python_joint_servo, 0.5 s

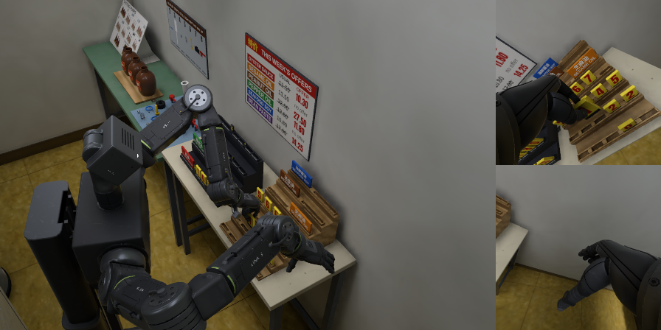R joints -29 134 41 109 97 -56 53, 528 -228 406, 0 0 -100, 100 0 0, 81, tips 13 -10 103, 18 89 104, 3 90 105, -11 90 102, -24 88 86. L joints 120 31 -134 131 56 -72 127, 453 137 193, 1 0 -100, -94 -35 -1, 0, tips 13 -31 104, 13 -48 105, 5 -37 59, -8 -34 52, -18 -33 47. Torso joints 741. Base. Camera 251 -849 1344, 14 73 -67, 98 -19 0
right.servo_j([-0.503, 2.330, 0.724, 1.907, 1.698, -0.983, 0.934])
right.gripper.move(0.081)
right.move_thumb(0.013, -0.010, 0.103)
right.move_index(0.018, 0.089, 0.104)
right.move_middle(0.003, 0.090, 0.105)
right.move_ring(-0.011, 0.090, 0.102)
right.move_little(-0.024, 0.088, 0.086)
left.servo_j([2.096, 0.541, -2.335, 2.281, 0.984, -1.252, 2.215])
left.gripper.move(0.000)
left.move_thumb(0.013, -0.031, 0.104)
left.move_index(0.013, -0.048, 0.105)
left.move_middle(0.005, -0.037, 0.059)
left.move_ring(-0.008, -0.034, 0.052)
left.move_little(-0.018, -0.033, 0.047)
torso.move(0.741)
base.move(0.000, 0.000, 0.000)

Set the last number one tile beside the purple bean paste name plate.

right.servo_j([-0.504, 2.331, 0.723, 1.907, 1.696, -0.982, 0.935])
left.servo_j([2.215, 1.176, -2.449, 2.362, 0.839, -1.223, 1.703])
left.move_thumb(0.013, -0.033, 0.104)
left.move_index(0.013, -0.046, 0.105)
left.move_middle(0.005, -0.036, 0.059)
left.move_little(-0.018, -0.033, 0.048)
